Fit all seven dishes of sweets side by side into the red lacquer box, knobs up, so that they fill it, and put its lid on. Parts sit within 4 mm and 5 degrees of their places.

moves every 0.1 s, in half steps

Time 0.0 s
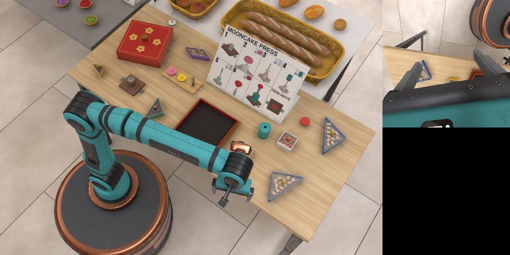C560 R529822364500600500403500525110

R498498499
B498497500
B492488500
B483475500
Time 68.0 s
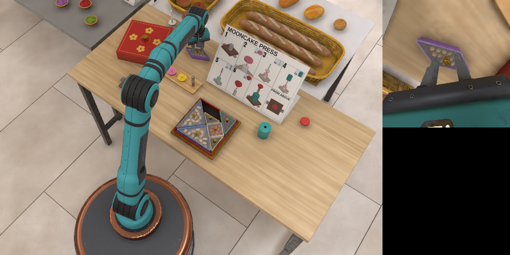C560 R499871572500600500405500470034

R499498497501500498466
hold
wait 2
R498496499
R498486499
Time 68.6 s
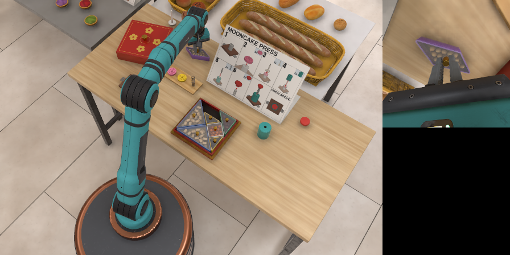C560 R499871572501600500405501470014

R498472499
R499444497
R499422496
R495408484500502500500
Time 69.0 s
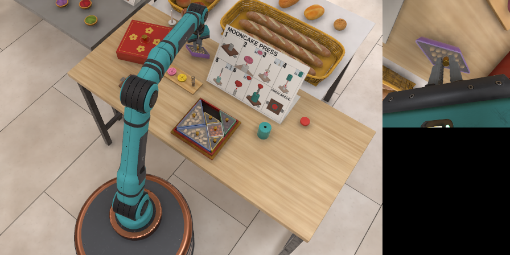C560 R499865572501600500405501470014

R489406467500504500500
R485416435500508500500
R483430405500512500500
R488444378500516500500
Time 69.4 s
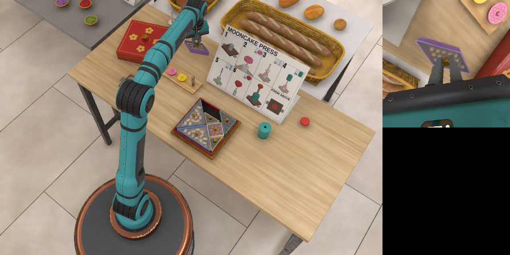C560 R497853567501600500404501473014

R494456364500518500500
R503470358500518500500
R512480355500518500500
R519486355500520500500
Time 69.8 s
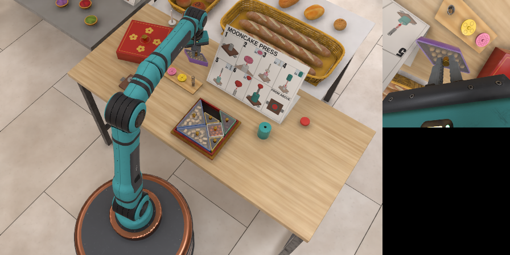C560 R497847546501600501402501482014

R523490354500520500500
R527490354498520500500
R531492355498518500500
R537496357498518500500
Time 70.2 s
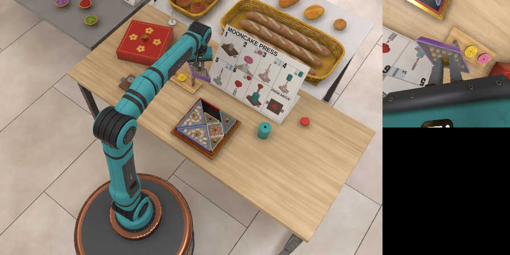C560 R502845520500600501400501494014

R539502358498518500500
R543520364500518500500
R544538373500518500500
R545556383500516498500
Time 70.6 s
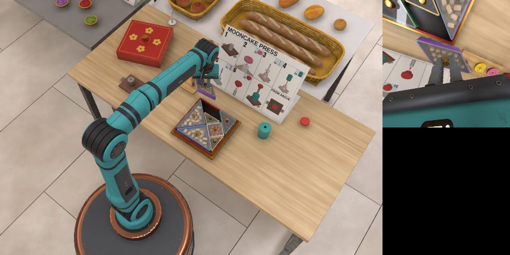C560 R508848498500600501400500504014

R540564396498514498500
R531558424498510498500
R520544450
R510526475
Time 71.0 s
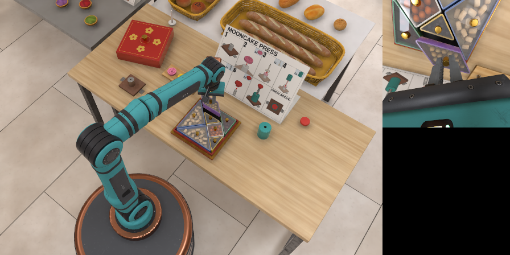C560 R514857485500600500401500510014

hold
hold
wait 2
R498498500
R498502500
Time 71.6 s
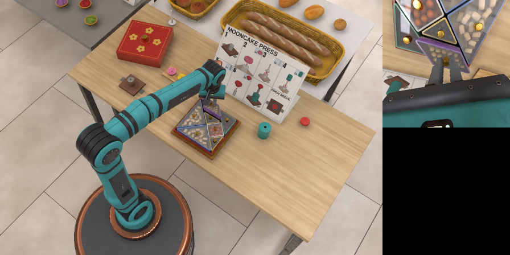C560 R514859484501600500401501511014

R498504500502502500500
R498508498
R500510498
R498512498500500500500
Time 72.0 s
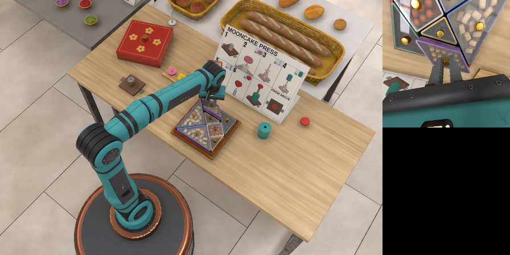C560 R514861484501600501401501511014

R498512498
R498512498
R498512498
R498512498
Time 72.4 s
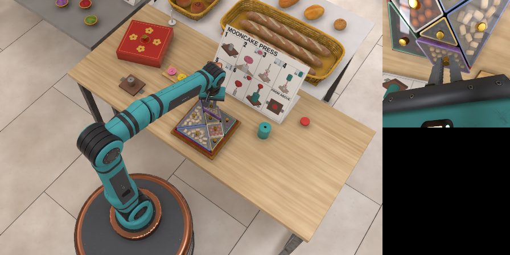C560 R514863484501600500401501511014

R498512500
R498512500
R498512500
R498512498
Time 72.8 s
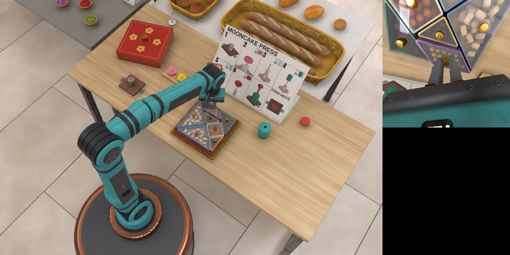C560 R514865484501600500401501511014

R498510498
R500510498
R500508498
R500506498
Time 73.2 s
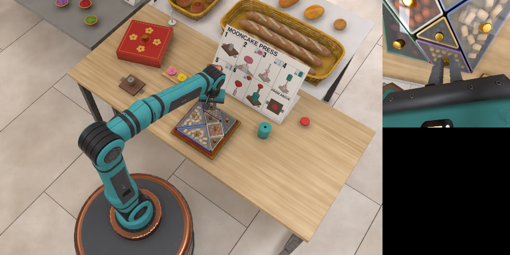C560 R514868484501600500401501511014

R498502498
hold
hold
R498498498500500500520
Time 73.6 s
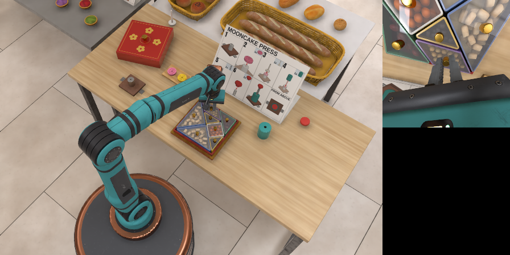C560 R514868484501600500401501511014

hold
hold
hold
R498496500
R498486500
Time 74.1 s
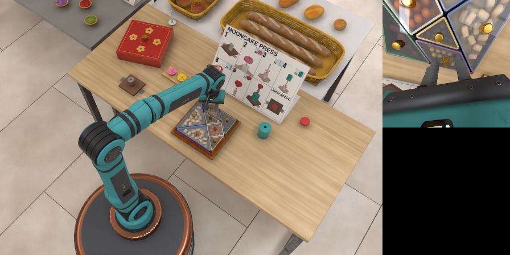C560 R514868484501600500401500511034

R498474500
R492452505
R484438516500500500516
R463438542
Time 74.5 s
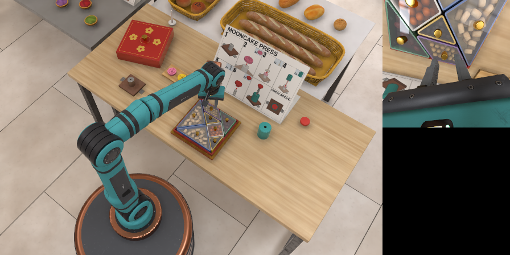C560 R513861485501600500401501511044

R443452569
R424468591
R413478604
R408484609
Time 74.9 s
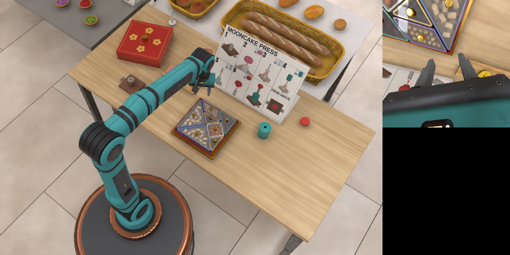C560 R504856497501600500401501511050

R406486613
R404490613
R404492615
R404496615
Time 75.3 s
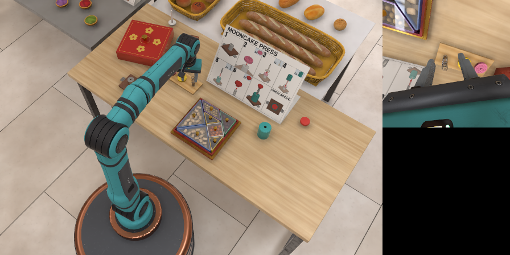C560 R487855518501600500401501511050

R404498615
R404500613
R404500613
R406500615
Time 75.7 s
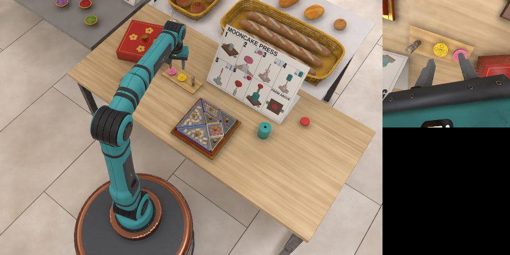C560 R474855533501600500401501511050

R406500615
R406500615
R404500615
R404500613
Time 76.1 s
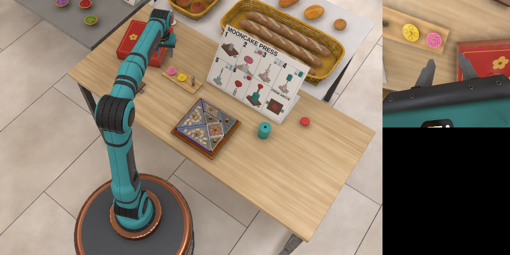C560 R458855554501600500401501511050

R406500613
R406500613
R406500613
R408500613
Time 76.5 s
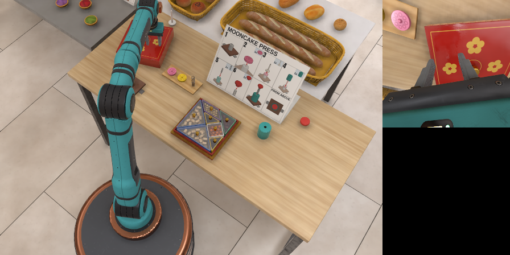C560 R445855570501600500401501511050

R413498606
R429498586
R449498562
R470498534
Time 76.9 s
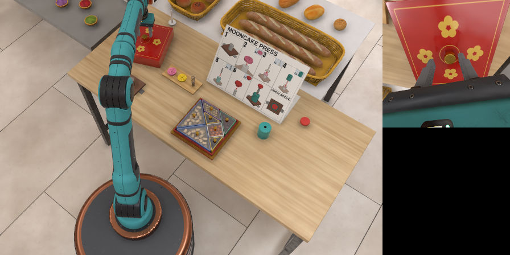C560 R432855586501600500401501511050

hold
hold
R500498500
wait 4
R504496498
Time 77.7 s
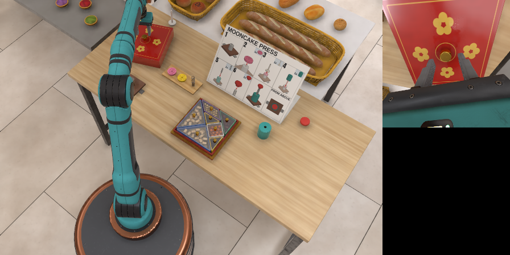C560 R431855587501600500401501511050

hold
hold
hold
hold
R502508498
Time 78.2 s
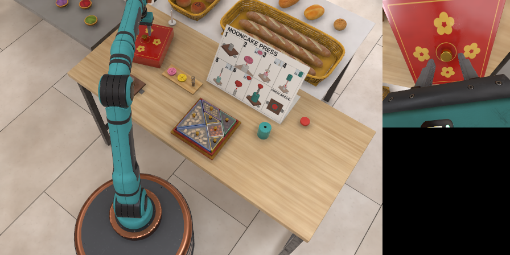C560 R431855587501600500401501511050

R502522498
R502536498
R502542498
R502536498
